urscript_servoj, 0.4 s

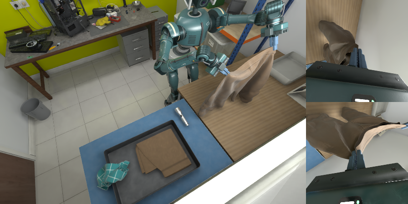R joints 83 39 -43 83 96 -84 39, 570 -154 426, 36 68 -64, -21 73 65, 3. L joints 107 32 -65 87 71 -100 -42, 573 162 474, 63 -1 -78, 78 -2 63, 2. Torso joints 406. Base. Camera 910 -745 1021, -50 21 -84, 44 90 -4
servoj([1.4516, 0.6847, -0.7503, 1.4455, 1.6789, -1.4738, 0.6754]) # right
rq_move(248) # right
servoj([1.8599, 0.5528, -1.1414, 1.5107, 1.2332, -1.7454, -0.7376]) # left
rq_move(249) # left
set_torso([0.406])
set_base([0.000, 0.000, 0.0000])

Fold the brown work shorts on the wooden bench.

servoj([1.5930, 0.6000, -0.7875, 1.2857, 1.6696, -1.6042, 0.5897]) # right
rq_move(254) # right
servoj([1.8539, 0.5863, -1.1451, 1.5329, 1.2489, -1.7416, -0.7262]) # left
rq_move(255) # left
